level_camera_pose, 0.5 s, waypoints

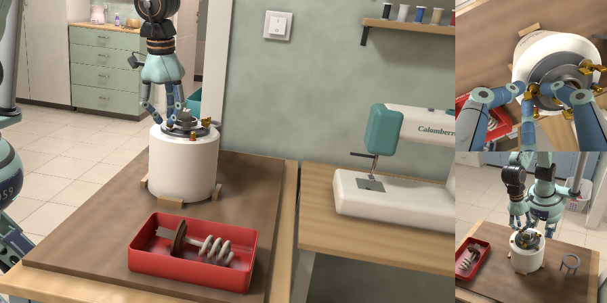R -114 275 911, 10 99 10, 89 -14 44, 20, tips 0 -17 147, 15 14 147, -17 3 146. Base. Camera 494, 3 36 93, 100 -10 0
R471569478510599510589486544020t500500500i500500500m500500500 B500500500

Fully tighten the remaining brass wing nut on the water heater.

R464549486505600505573493568079t500469500i525514500m475519500
